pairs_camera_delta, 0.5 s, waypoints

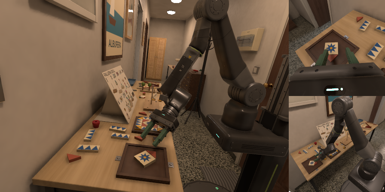R 20 165 568, -62 69 -36, -69 -28 66, 54. Camera 389, 9 -95 -29

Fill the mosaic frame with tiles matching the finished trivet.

position x=-37 y=-23 z=+73 rotation rx=+4.5 ry=-10.4 rz=-5.4 grip=-1
